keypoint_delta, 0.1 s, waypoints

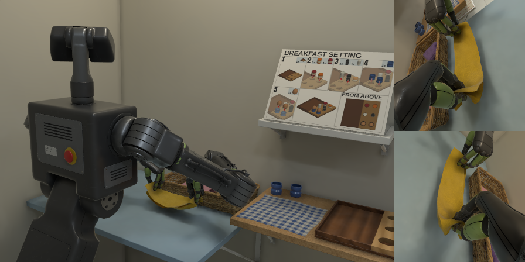R 5 618 1440, 4 100 5, -61 -2 79, 0, tips 15 38 124, 22 51 126, 4 52 125, -13 47 121, -28 49 110. L -169 619 1564, 3 100 5, -95 1 30, 0, tips 14 -37 125, 22 -50 126, 4 -51 126, -12 -47 122, -28 -49 109. Base. Camera 707, 1 23 97, 100 -2 0

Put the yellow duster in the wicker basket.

R532456541505499504505499504t505535481i497479489m500490495r500500501l500500500 L528466524514498520514497520t506461480i496522489m501510495r500499499l500500500 B500500500
